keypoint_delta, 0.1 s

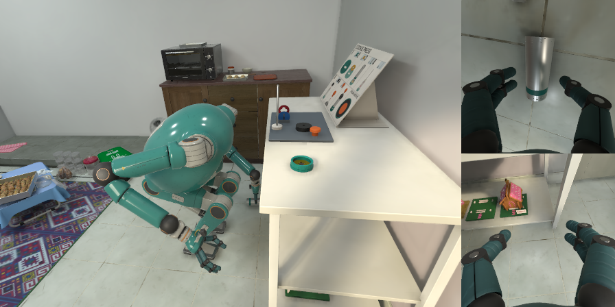R -100 809 654, 77 61 -18, -23 0 -97, 89, tips 0 -54 146, 12 52 147, -12 52 147. L 105 1126 1403, 3 97 23, -8 23 -97, 70, tips 0 44 145, 12 -43 146, -12 -43 146. Base. Camera 1205, -3 47 88, 100 7 0

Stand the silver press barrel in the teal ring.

R500500500501500504499500496t500499500i500500500m500500500 L500505501501498504500500496t500497500i500503500m500503500 B500500500
